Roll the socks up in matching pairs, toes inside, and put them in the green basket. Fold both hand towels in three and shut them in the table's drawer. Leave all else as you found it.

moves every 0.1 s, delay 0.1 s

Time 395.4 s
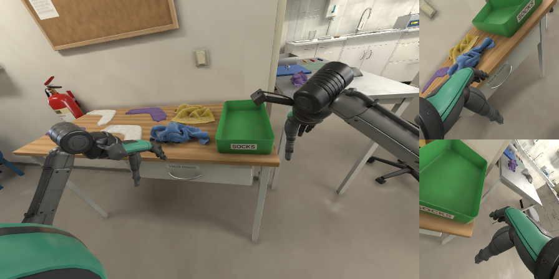C535 R552573331500600500545500589096t515488623i521606624m504606625r487607622l472604602e589561248 L442582327500600500455500410096t515512623i521394624m504394625r487393622l472396602e396589254 E528522

hold
R500497500 L500497500
R499491499e494498499 L500492499e500494500
R499484499501500500500e490493497 L500485499501500500500e500487498
R499478498e489485494 L499480499e499480496
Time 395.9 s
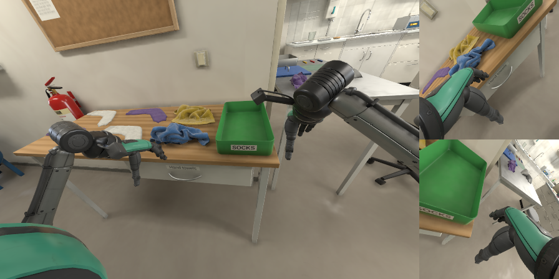C535 R552572331499600500545500589096t515488623i521606624m504606625r487607622l472604602e588563248 L442581328500600501455500411096t515512623i521394624m504394625r487393622l472396602e396590255 E528522

R500476498e489481494 L499477498e498476498
R500473499500500499500e488479496 L500472499e498474501
R500475500e489478495 L500474500e498475501
R500478500e491478494 L500478501e498476498
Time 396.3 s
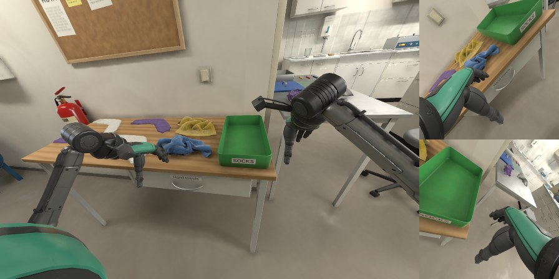C532 R555573336500600501546499589096t515488623i521606624m504606625r487607622l472604602e586568252 L446582333500600501455501411096t515512623i521394624m504394625r487393622l472396602e399593261 E528522

R500480500e492479494 L500480500e498477496
R501480500e493479494 L500479499e498477497
R500480500e493479495 L500479499e498477497
R500479500e492479495 L500479500e499477498
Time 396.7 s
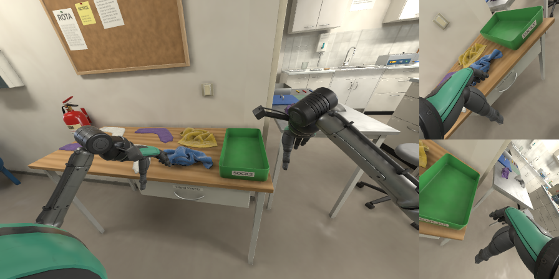C530 R559576341500600500546500589096t515488623i521606624m504606625r487607622l472604602e585570254 L448585339500600501455501411096t515512623i521394624m504394625r487393622l472396602e401594266 E528522

R500480500e492479495 L500479501e499477498
R500480500e493479495 L500480500e499477497
R500479500e493479496 L501479500e499477498
R500479500e492479496 L501479500e499477499
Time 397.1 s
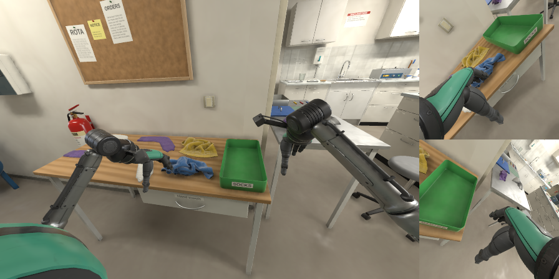C527 R561578346500600500546500589096t515488623i521606624m504606625r487607622l472604602e584572256 L451588343500600501454501411096t515512623i521394624m504394625r487393622l472396602e402595270 E528522

R500480500e492480496 L500479500e499477498
R501481500e492480496 L500480500e499478498
R501481500e492481497 L500480500e499478499
R500484500e491483497 L500482500e499479498
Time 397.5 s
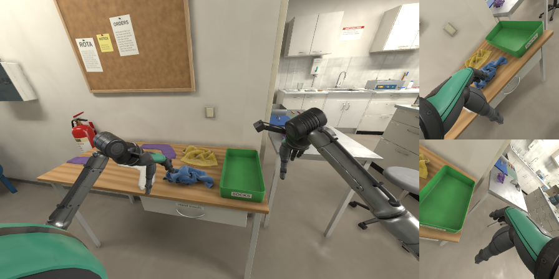C525 R563580349500600500547500589096t515488623i521606624m504606625r487607622l472604602e583573259 L453589347500600501454501411096t515512623i521394624m504394625r487393622l472396602e404596273 E528522

R500489500499500500500e491485496 L500488500499500500500e500481495
R500494500e492493497 L500494500e501489496
R500499500e495500499
hold
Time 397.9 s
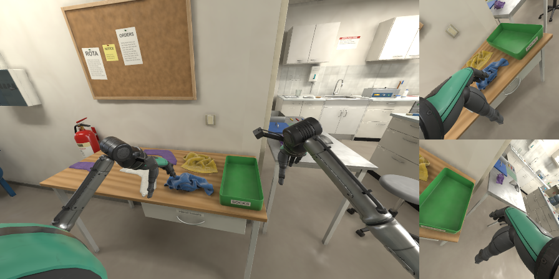C524 R564584352500600500546500589096t515488623i521606624m504606625r487607622l472604602e580575260 L454593350500600500454500411096t515512623i521394624m504394625r487393622l472396602e405596275 E528522

hold
hold
hold
E508503
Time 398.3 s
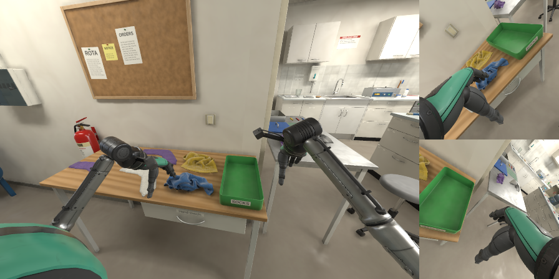C524 R564584352500600499547501589096t515488623i521606624m504606625r487607622l472604602e580575259 L454592350500600500454500411096t515512623i521394624m504394625r487393622l472396602e405596274 E528522

L500499500 E531513
E565527
E597541
E619550
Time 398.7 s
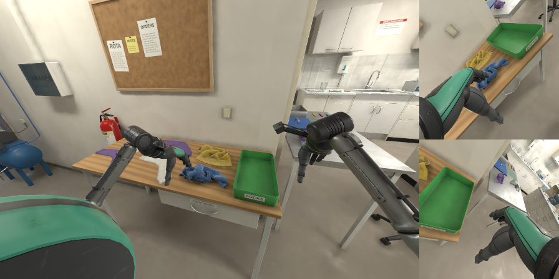C528 R584582340500600500560500580096t515488623i521606624m504606625r487607622l472604602e584574247 L475591356500600500441500419096t515512623i521394624m504394625r487393622l472396602e414594289 E537525

E623552
E610546
E580533
hold
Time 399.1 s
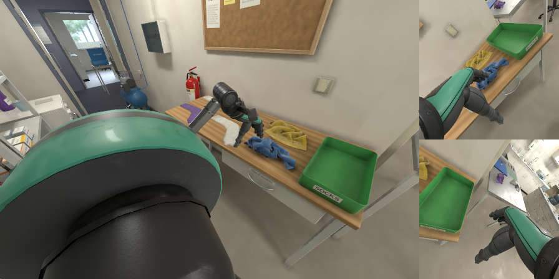C539 R629578288500600500591500541096t515488623i521606624m504606625r487607622l472604602e585569205 L541586353500600500409500458096t515512623i521394624m504394625r487393622l472396602e456590324 E565538

hold
hold
hold
hold
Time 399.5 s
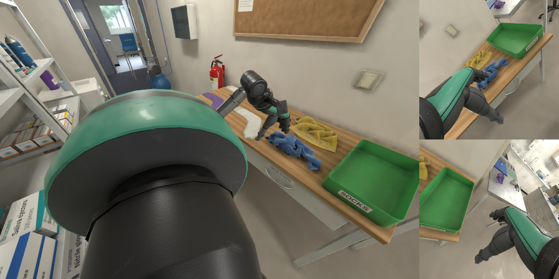C541 R635577274500600500595500531096t515488623i521606624m504606625r487607622l472604602e582568197 L554585349500600500405500468096t515512623i521394624m504394625r487393622l472396602e467589329 E572540

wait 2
E494501
E475501
E446503
E413504
E383505
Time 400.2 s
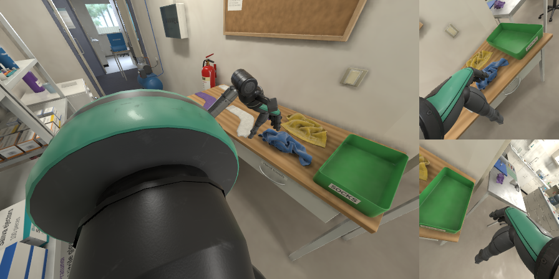C541 R630576285500600500592500539096t515488623i521606624m504606625r487607622l472604602e584568204 L544585353500600500408500460096t515512623i521394624m504394625r487393622l472396602e458589325 E567540

E361505
E350506
E350506
E362506
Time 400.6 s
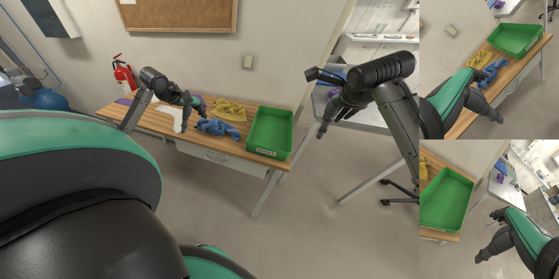C544 R581575344500600500558500581096t515488623i521606624m504606625r487607622l472604602e584567250 L472584357500600500443500418096t515512623i521394624m504394625r487393622l472396602e413587289 E535542

E384505
E415503
E450502
hold
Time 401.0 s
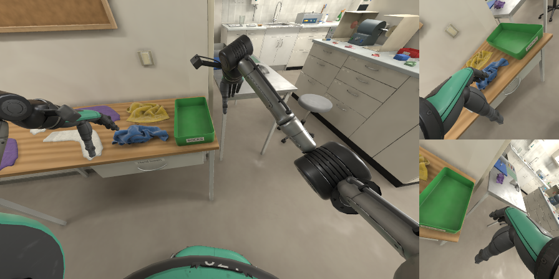C546 R510574368500600500508500600096t515488623i521606624m504606625r487607622l472604602e560566289 L410583324500600500492500400096t515512623i521394624m504394625r487393622l472396602e394587235 E505543

hold
hold
hold
hold
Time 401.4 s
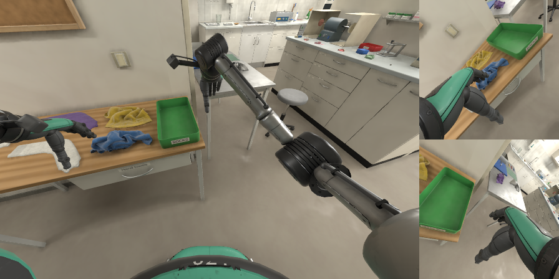C546 R499574369500600500500500600096t515488623i521606624m504606625r487607622l472604602e555566294 L402583316500600500501500400096t515512623i521394624m504394625r487393622l472396602e393587226 E500543

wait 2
B500501500
B500503501
B501505501
B501507501
B501508502
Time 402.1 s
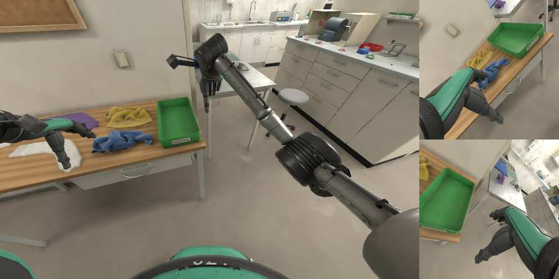C546 R499574369500600500500500600096t515488623i521606624m504606625r487607622l472604602e555566294 L402583316499600500501500400096t515512623i521394624m504394625r487393622l472396602e393587226 E500543

B501509502
B501510502
B501510502
B501509502
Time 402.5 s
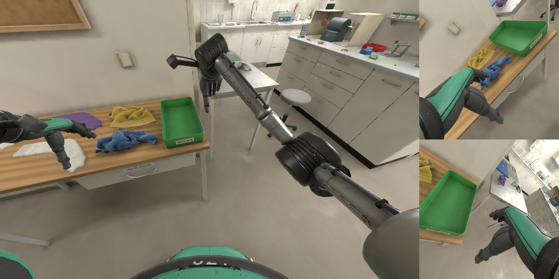C546 R499574369500600500500500600096t515488623i521606624m504606625r487607622l472604602e556566294 L402583316500600500501500400096t515512623i521394624m504394625r487393622l472396602e394587226 E500543

B501509502
B501508502
B501506501
B501505501
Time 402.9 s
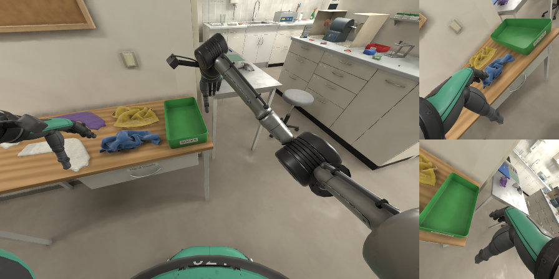C546 R499574369500600500500500600096t515488623i521606624m504606625r487607622l472604602e556566294 L402583316500600500501500400096t515512623i521394624m504394625r487393622l472396602e394587226 E500543

hold
hold
hold
hold
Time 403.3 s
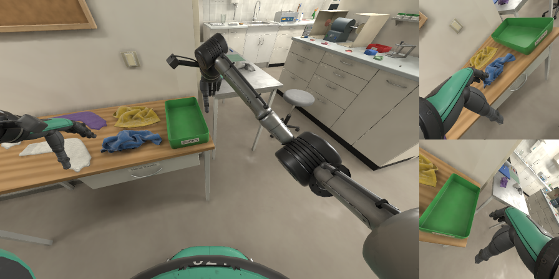C546 R499574369500600500500500600096t515488623i521606624m504606625r487607622l472604602e555566294 L402583316500600500501500400096t515512623i521394624m504394625r487393622l472396602e394587226 E500543

hold
hold
hold
hold
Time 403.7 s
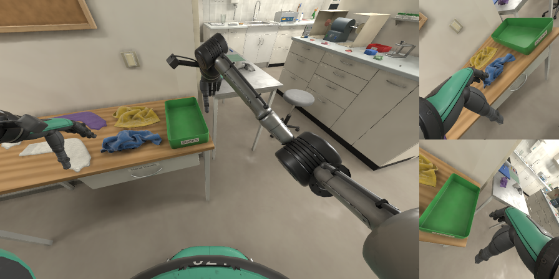C546 R499574369500600500500500600096t515488623i521606624m504606625r487607622l472604602e555566294 L402583316500600500501500400096t515512623i521394624m504394625r487393622l472396602e393587226 E500543

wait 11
B502501502
B507502506
B514505511
B521507516
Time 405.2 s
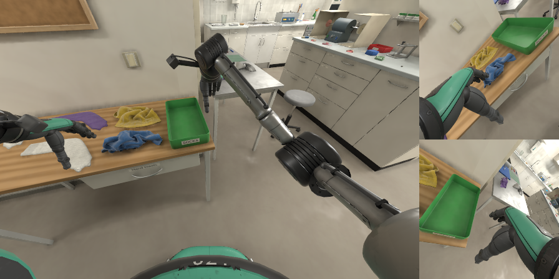C546 R499574369500600500500500600096t515488623i521606624m504606625r487607622l472604602e555566295 L402583316499600500501500400096t515512623i521394624m504394625r487393622l472396602e393587227 E500543

B527509521
B532511525
B535513529
B537513531
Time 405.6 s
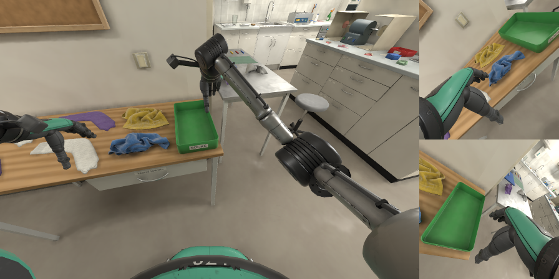C546 R499574369500600500500500600096t515488623i521606624m504606625r487607622l472604602e555566294 L402583316499600500501500400096t515512623i521394624m504394625r487393622l472396602e393587226 E500543

B539514532
B540514532
B539514531
B537513530
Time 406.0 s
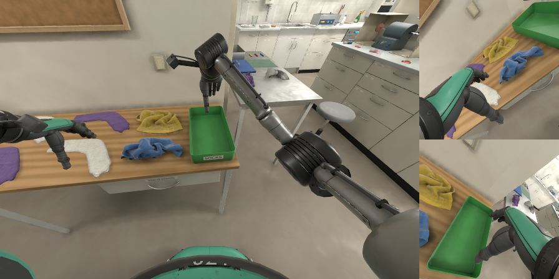C546 R499574369500600500500500600096t515488623i521606624m504606625r487607622l472604602e555566294 L402583316500600500501500400096t515512623i521394624m504394625r487393622l472396602e393587226 E500543

B534512528
B530510524
B524508520
B518507515
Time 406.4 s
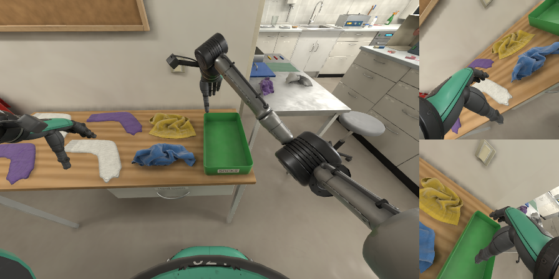C546 R499575369500600499500501600096t515488623i521606624m504606625r487607622l472604602e555566294 L402583316500600500501500400096t515512623i521394624m504394625r487393622l472396602e394586226 E500543

B512504510
B506502505
B502502501
B500505500
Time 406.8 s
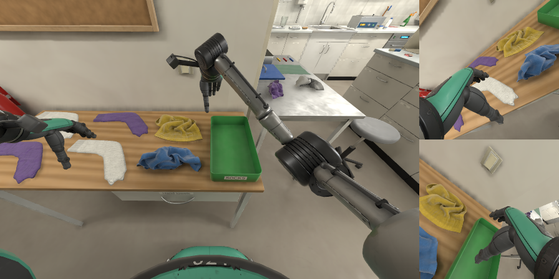C546 R499575369500600499500501600096t515488623i521606624m504606625r487607622l472604602e555566293 L402583316500600500501500400096t515512623i521394624m504394625r487393622l472396602e394586226 E500543

B500509500
B500513500
B500517500
B500522500
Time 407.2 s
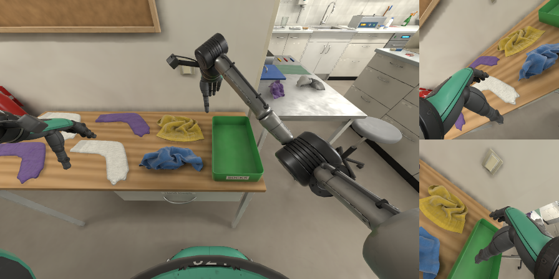C546 R499574369500600500500500600096t515488623i521606624m504606625r487607622l472604602e555566294 L402583316499600500501500400096t515512623i521394624m504394625r487393622l472396602e393587226 E500543

B500526500
B500529500
B500532500
B500535500
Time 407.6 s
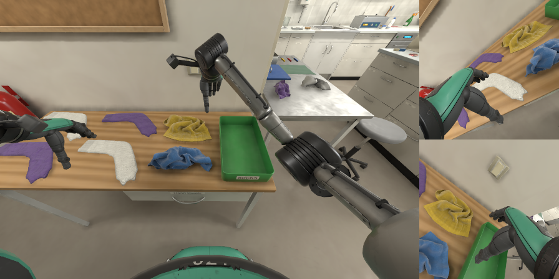C546 R499574369500600500500500600096t515488623i521606624m504606625r487607622l472604602e555566294 L402583316499600500501500400096t515512623i521394624m504394625r487393622l472396602e393587226 E500543

B500539500
B500542500
B500545500
B500547500
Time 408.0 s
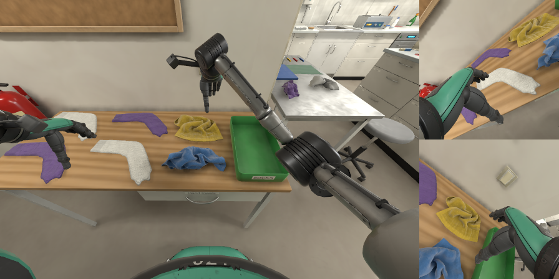C546 R499574369500600500500500600096t515488623i521606624m504606625r487607622l472604602e555566294 L402583316499600500501500400096t515512623i521394624m504394625r487393622l472396602e393586226 E500543

B500550500
B500552500
B500554500
B500556500
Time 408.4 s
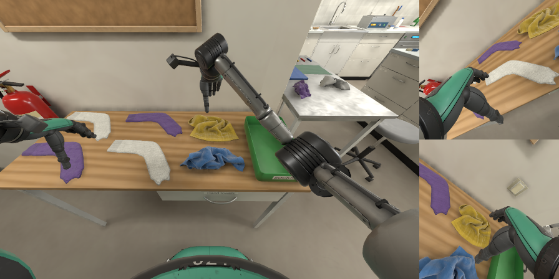C546 R499574369500600500500500600096t515488623i521606624m504606625r487607622l472604602e555566294 L402583316499600500501500400096t515512623i521394624m504394625r487393622l472396602e393586226 E500543

B500557501
B500558501
B500558500
B500559500
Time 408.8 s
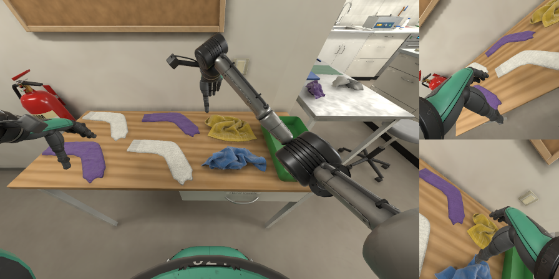C546 R499574369500600500500500600096t515488623i521606624m504606625r487607622l472604602e555566294 L402583316500600500501500400096t515512623i521394624m504394625r487393622l472396602e393586226 E500543

B500559500
B500559500
B500559500
B500558500
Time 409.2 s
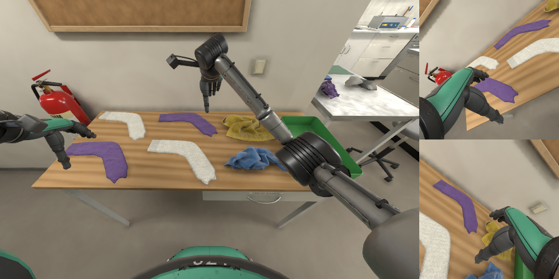C546 R499574369500600500500500600096t515488623i521606624m504606625r487607622l472604602e555566294 L402583316500600500501500400096t515512623i521394624m504394625r487393622l472396602e393587226 E500543

B500557500
B500555500
B500554500
B500552500
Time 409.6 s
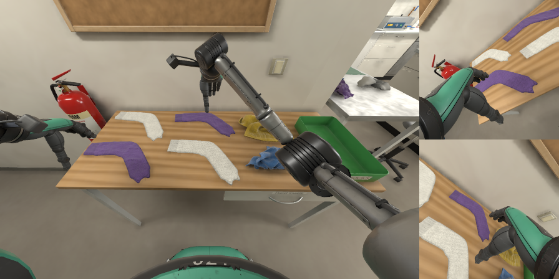C546 R499574369500600500500500600096t515488623i521606624m504606625r487607622l472604602e555566294 L402583316500600500501500400096t515512623i521394624m504394625r487393622l472396602e394587226 E500543

B500550500
B500548500
B500546501
B500543501
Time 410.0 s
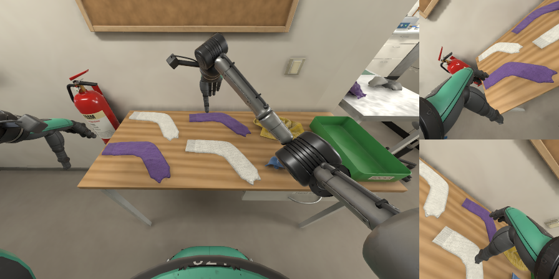C546 R499574369500600500500500600096t515488623i521606624m504606625r487607622l472604602e555566294 L402583316500600500501500400096t515512623i521394624m504394625r487393622l472396602e394587226 E500543

B500539500
B500536500
B500533500
B500529500
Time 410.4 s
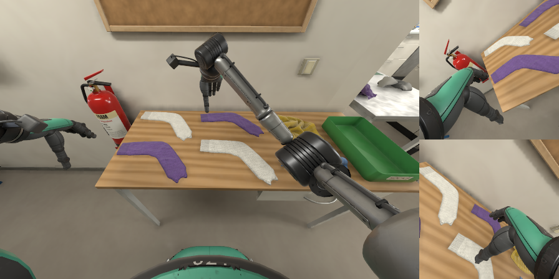C546 R499574369500600500500500600096t515488623i521606624m504606625r487607622l472604602e556566294 L402583316500600500501500400096t515512623i521394624m504394625r487393622l472396602e394587226 E500543

B500525500
B500522500
B500518500
B500514500
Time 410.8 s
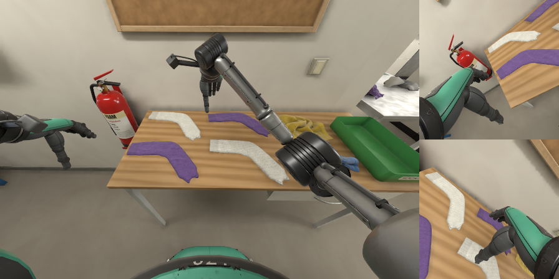C546 R499574369500600500500500600096t515488623i521606624m504606625r487607622l472604602e555566294 L402583316500600500501500400096t515512623i521394624m504394625r487393622l472396602e394587226 E500543

B500509500
B500505500
hold
hold
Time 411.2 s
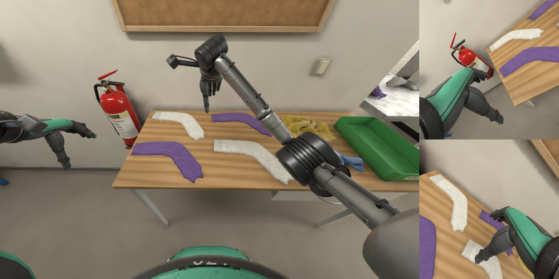C546 R499574369500600500500500600096t515488623i521606624m504606625r487607622l472604602e556566294 L402583316500600500501500400096t515512623i521394624m504394625r487393622l472396602e394587226 E500543

hold
hold
hold
B501500500
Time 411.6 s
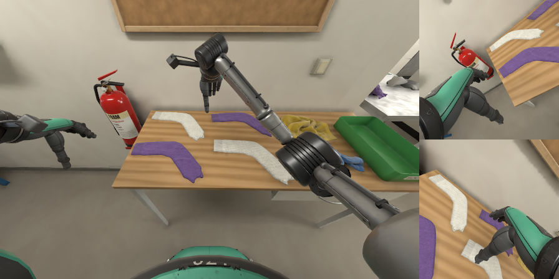C546 R499574369500600500500500600096t515488623i521606624m504606625r487607622l472604602e555566294 L402583316500600500501500400096t515512623i521394624m504394625r487393622l472396602e393587226 E500543

B506502500
B514504500
B523506500
B530508500
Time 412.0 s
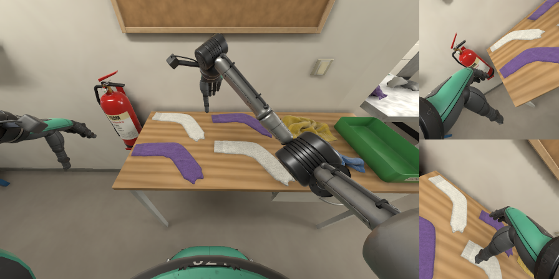C546 R499574369500600500500500600096t515488623i521606624m504606625r487607622l472604602e555566295 L402583316499600501501501400096t515512623i521394624m504394625r487393622l472396602e393587228 E500543

B534510500
B536510500
B537510500
B535509500
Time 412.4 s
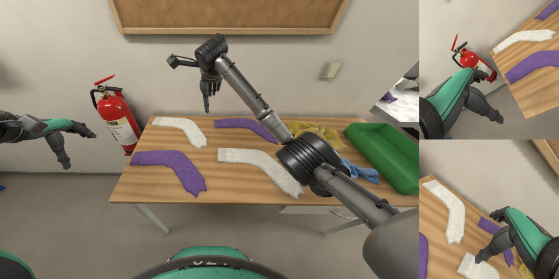C546 R499575369500600499500501600096t515488623i521606624m504606625r487607622l472604602e555566294 L402583316500600500501500400096t515512623i521394624m504394625r487393622l472396602e393586226 E500543

B530508500
B524507500
B518505500
B509502500
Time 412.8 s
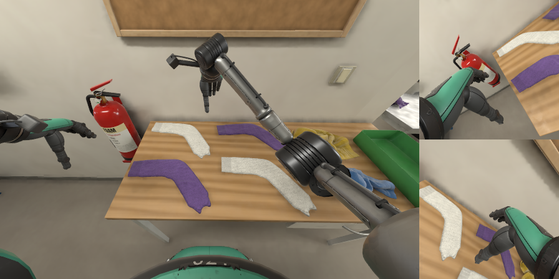C546 R499575368500600499500501600096t515488623i521606624m504606625r487607622l472604602e555566293 L402583316500600500501500400096t515512623i521394624m504394625r487393622l472396602e393586225 E500543

hold
hold
hold
hold
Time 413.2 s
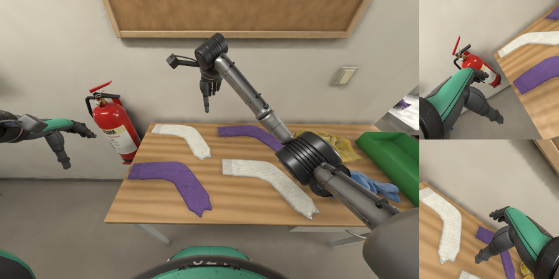C546 R499574369500600500500500600096t515488623i521606624m504606625r487607622l472604602e555566294 L402583316500600500501500400096t515512623i521394624m504394625r487393622l472396602e393586226 E500543

hold
R500502501 L500501501
R500506500e494511499 L500506500e500506501
R500515499e489525498 L500515499e501515501
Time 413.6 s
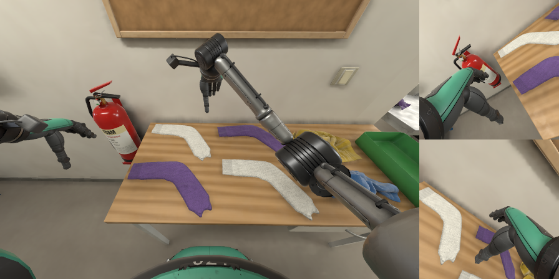C546 R499575369500600499500501600096t515488623i521606624m504606625r487607622l472604602e555566294 L402583316500600500501500400096t515512623i521394624m504394625r487393622l472396602e394587226 E500543

R500524499e487534498 L500522500e501523502
R499524501e488534499 L500523501e501524502
R499521501e488531500 L500521501e501524503
R500513500e488526500 L500514499e500520504
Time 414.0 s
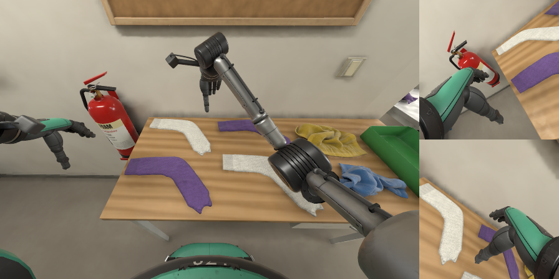C548 R499575366500600499500501600096t515488623i521606624m504606625r487607622l472604602e551571290 L402584313500600500501500400096t515512623i521394624m504394625r487393622l472396602e394587223 E500543

R500503498e488515499 Le499511504
Re493505498
R500498499
hold
